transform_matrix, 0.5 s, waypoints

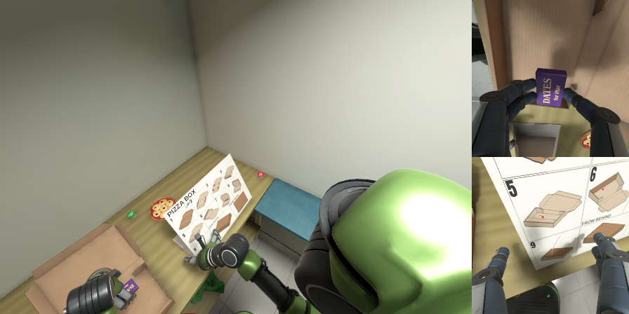R 417 -86 961, 67 0 -75, 14 -98 13, 126, tips 0 -75 145, 12 74 147, -12 73 147. L 421 200 972, 3 -6 -100, 93 37 1, 38, tips 0 27 145, 12 -29 146, -12 -28 146. Base. Head -33 41. Camera 102 -46 1699, 63 -41 -66, -54 -84 0
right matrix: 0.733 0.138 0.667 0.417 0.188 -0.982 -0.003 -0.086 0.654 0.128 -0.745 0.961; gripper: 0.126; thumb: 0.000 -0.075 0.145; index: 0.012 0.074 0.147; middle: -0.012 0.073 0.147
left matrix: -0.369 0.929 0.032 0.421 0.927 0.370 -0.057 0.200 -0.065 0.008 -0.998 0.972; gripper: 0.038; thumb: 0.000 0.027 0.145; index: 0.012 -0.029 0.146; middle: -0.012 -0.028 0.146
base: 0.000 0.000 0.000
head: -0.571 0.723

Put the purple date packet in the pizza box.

right matrix: 0.733 0.138 0.666 0.417 0.189 -0.982 -0.004 -0.086 0.654 0.128 -0.746 0.961
left matrix: -0.305 0.951 0.057 0.414 0.936 0.311 -0.164 0.167 -0.174 0.003 -0.985 0.899; gripper: 0.024; thumb: 0.000 0.020 0.143; index: 0.012 -0.023 0.145; middle: -0.012 -0.020 0.144
